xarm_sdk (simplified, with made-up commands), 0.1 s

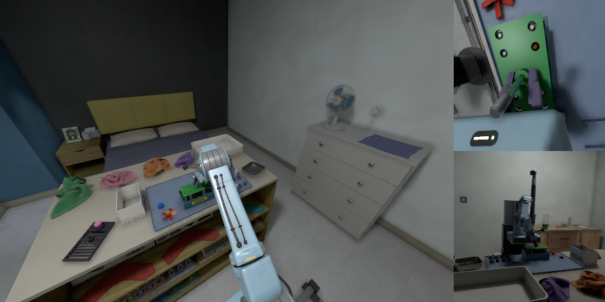R 697 -51 114, 1 50 -87, 100 -2 0, 21. Base. Camera 18 138 729, 74 -44 -50, -51 -86 0
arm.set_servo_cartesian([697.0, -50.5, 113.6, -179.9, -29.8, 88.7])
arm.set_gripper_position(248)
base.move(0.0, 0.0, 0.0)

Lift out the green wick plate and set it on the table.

arm.set_servo_cartesian([696.9, -50.5, 140.2, -179.8, -29.8, 88.7])
arm.set_gripper_position(134)
base.move(0.0, 0.1, 0.0)
